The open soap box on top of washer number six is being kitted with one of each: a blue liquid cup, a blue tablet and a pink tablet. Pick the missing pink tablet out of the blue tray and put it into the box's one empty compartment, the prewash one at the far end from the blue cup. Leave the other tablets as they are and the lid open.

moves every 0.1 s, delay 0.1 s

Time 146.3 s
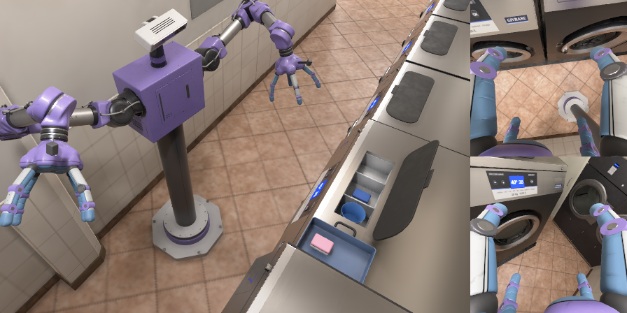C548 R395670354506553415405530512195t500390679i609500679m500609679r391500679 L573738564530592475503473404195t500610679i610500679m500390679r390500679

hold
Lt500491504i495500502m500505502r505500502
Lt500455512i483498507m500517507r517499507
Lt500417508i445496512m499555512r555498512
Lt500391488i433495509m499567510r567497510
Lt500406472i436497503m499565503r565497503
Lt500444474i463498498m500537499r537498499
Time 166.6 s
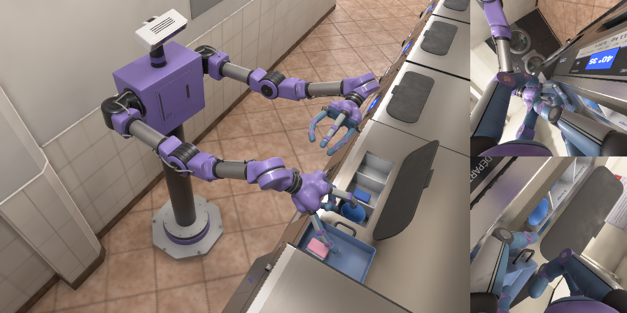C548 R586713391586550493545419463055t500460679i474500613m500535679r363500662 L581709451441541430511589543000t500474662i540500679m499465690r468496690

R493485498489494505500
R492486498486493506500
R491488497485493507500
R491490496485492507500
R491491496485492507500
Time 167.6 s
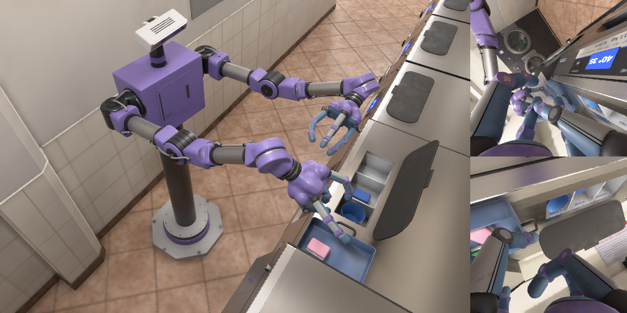C548 R577703387577563487564425515055t500460679i474500613m500535679r361500661 L581709451441541430511589543000t500474662i540500679m499465690r468496690

R490505490486491508500
R490505490486491507500
R490506489486492508500
R490506488486492508500
R490505489486491508500
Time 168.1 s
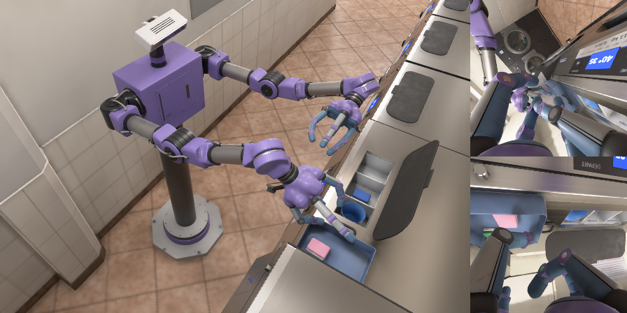C548 R571706381570569481569442544055t500460679i474500613m500535679r361500661 L581709451441541430511589543000t500474662i540500679m499465690r468496690

R490506489486491508500
R490506488487491508500
R490506488487491509500
R489504488487491509500
R489505488487491509500
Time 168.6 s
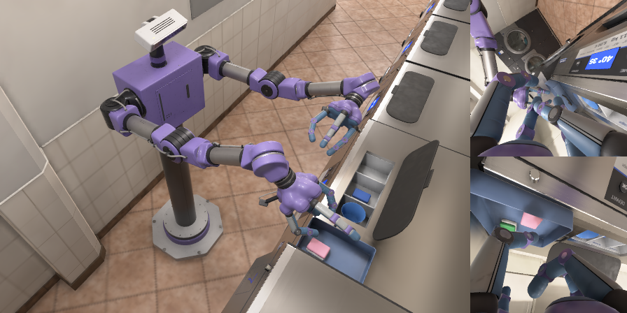C548 R566709374563574475566467567055t500460679i474500613m500535679r361500661 L581709451441541430511589543000t500474662i540500679m499465690r468496690

R489507487487491509500
R489509487488491510500
R490509490490492509500
R492507493493494507500
R495506495496497504500
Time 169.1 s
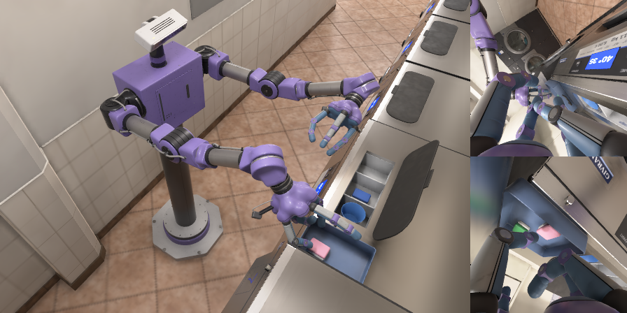C548 R560712368556577469558492581055t500460679i474500613m500535679r361500661 L581709451441541430511589543000t500474662i540500679m499465690r468496690

R498502498498499502500
hold
hold
hold
R501505500
